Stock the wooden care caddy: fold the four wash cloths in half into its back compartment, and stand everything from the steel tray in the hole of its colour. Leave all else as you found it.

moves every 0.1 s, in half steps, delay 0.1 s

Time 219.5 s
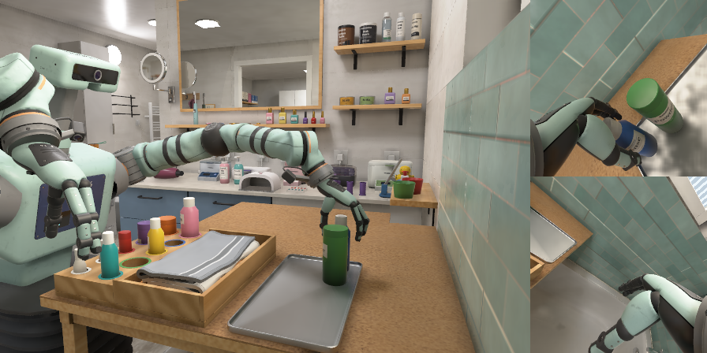C508 R444535353500600500580500440081t513489603i518589604m504590606e355502341 L540559436500600500409500541054t513494605i518426606m504429605e467510499

Lm500505500
Lt500496500i500503500m500505500
Lt500496500i500503500m500505500
Lt500496500i500503500m500505500
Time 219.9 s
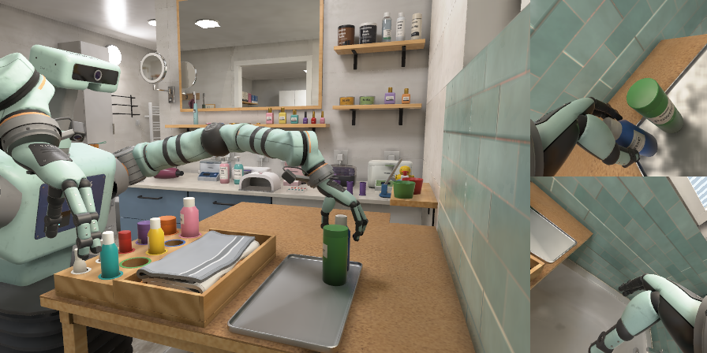C508 R443535353500600500580500440081t513489603i518589604m504590606e355502341 L540559436500600500409500541046t513490605i518429606m504434605e467510499

Lt500496500i500503500m500505500
Lt500496500i500504500m499505500
Lt500499500i500505500m499505500
Lt500501500i500506500m500500499
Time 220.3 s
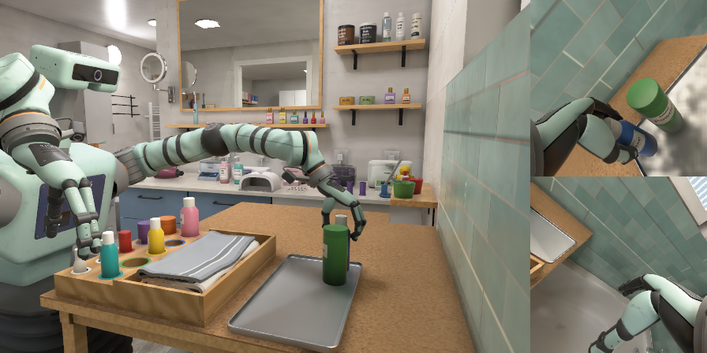C508 R443535353500600500580500440081t513489603i518589604m504590606e355502341 L540559436500600500409500541038t513487605i518433606m503439606e467510499

Li500506500
Li500507500m500499500
hold
Lt500492499i500504499m500502500
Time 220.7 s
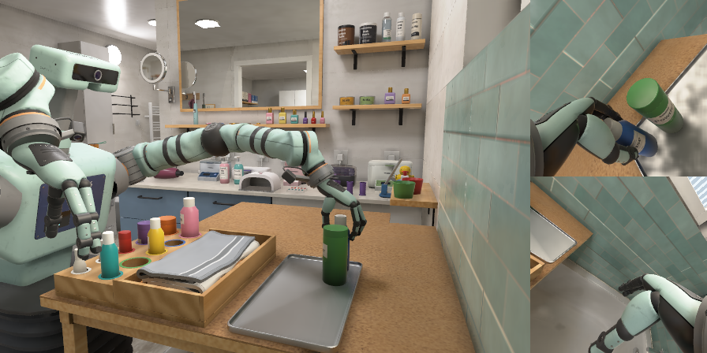C508 R443535353500600500580500440081t513489603i518589604m504590606e355502341 L541558436500600500409500541037t513489605i518439606m503439605e467510499

Lt501484498i500508498m500504499
Lt502477495i500512496m500506498
Lt502480496
Lt502479495i499516496m500507498
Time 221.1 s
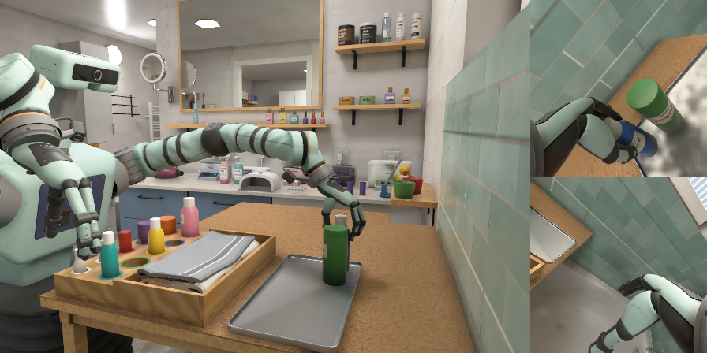C508 R444535353500600500580500440081t513489603i518589604m504590606e355502341 L541559436500600500409500541033t512485604i518439606m503440605e467510499

Lt502480496
hold
hold
L496490504
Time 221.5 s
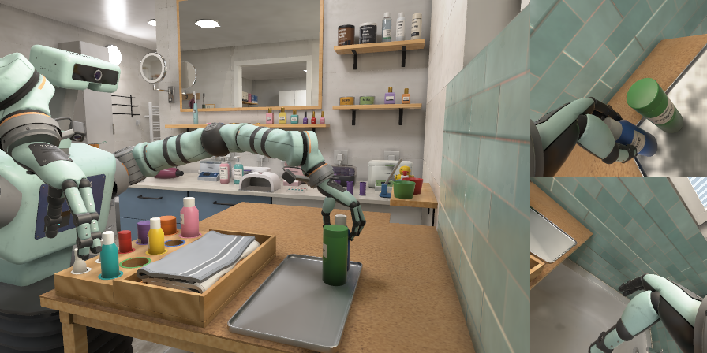C508 R443535353500600500580500440081t513489603i518589604m504590606e355502341 L541559436500600500409500541033t513486605i518440606m503441605e467510499

L496482504
L492474505
L485466507
L481464509
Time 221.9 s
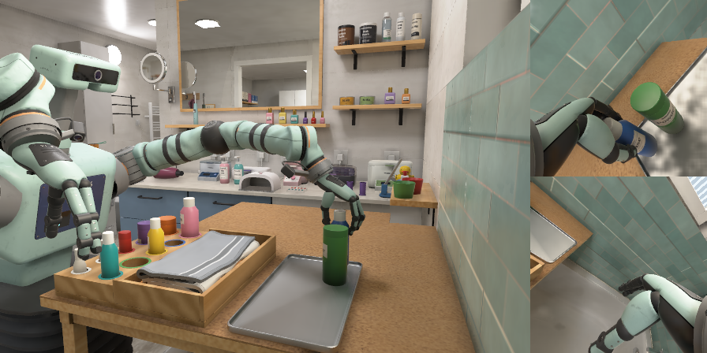C508 R444535353500600500580500440081t513489603i518589604m504590606e355502341 L539554437500600500409500540033t512486605i518440606m503441605e466508501

L477464508
L471466510
L463464511
L457462515
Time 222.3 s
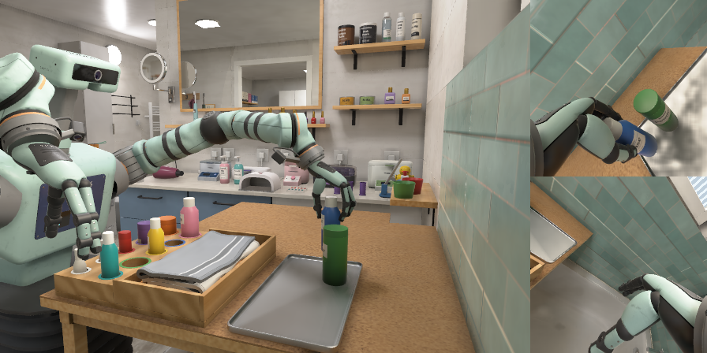C508 R444535353500600500580500440081t513489603i518589604m504590606e355502341 L533547438500600500409500541033t512486605i518440606m503441605e465500506

L455462515498500500500e484458529
L451466514
L449470514
L443476512
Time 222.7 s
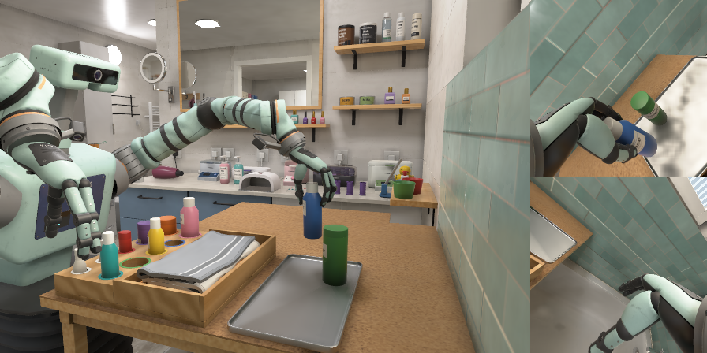C508 R443535353500600500580500440081t513489603i518589604m504590606e355502341 L523540441501600499409501540033t512486605i518440606m503441605e461490514

L437484509502502502500
L429490509502504502500
L421494508500506500500
L415496508e476470524
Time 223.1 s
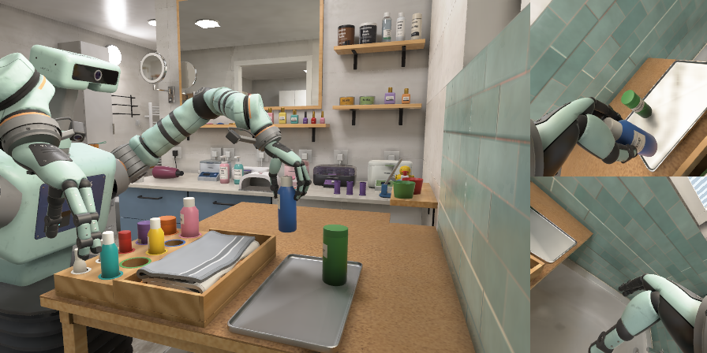C508 R444535353500600500580500440081t513489603i518589604m504590606e355502341 L508538442501600499410501543033t513486605i518440606m503441605e456483521

L413496508500504502500e473468516
L415496508502506502500
L415498508
L415498510500504502500
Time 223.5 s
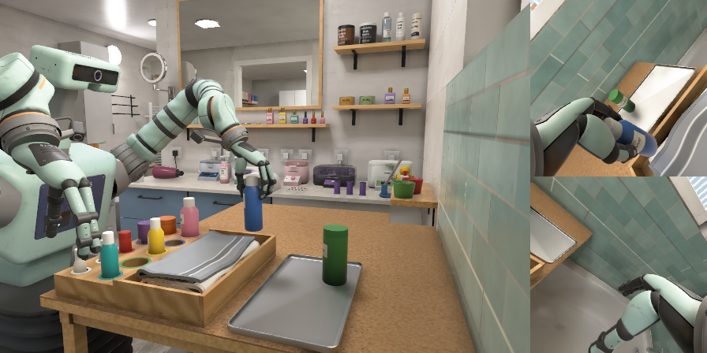C508 R443535353500600500580500440081t513489603i518589604m504590606e355502341 L489538443501600499411501546033t512486605i518440606m503441605e450476525

L415498510500506502500e489490517
L417498512502506502500e495496518
L423498514502506502500e499502518
L424498519500506502500e499504520
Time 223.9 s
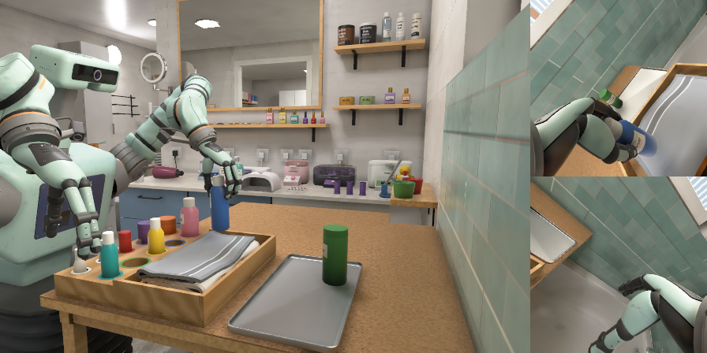C508 R443535353500600500580500440081t513489603i518589604m504590606e355502341 L472539446501600499413501549033t513486605i518440606m503441605e447474530

L426500523500506502500e502506522
L432500523500506500500e503506518
L438500522500506500500e505508514
L447500518502506502500e505508510
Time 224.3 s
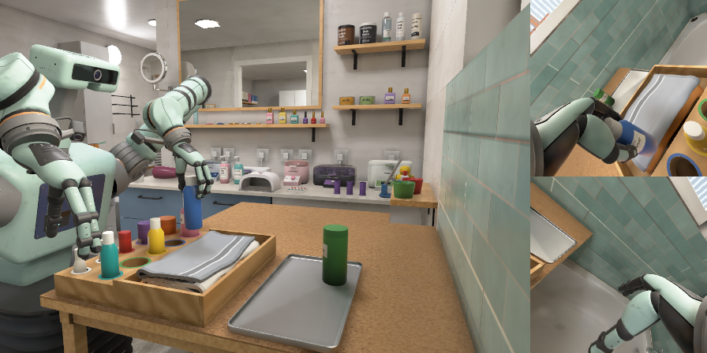C508 R443535353500600500580500440081t513489603i518589604m504590606e355502341 L457539450501600499415502553033t512486605i518440606m503441605e446474535

L455504515502506502500
L465510511
L475514510
L481520507
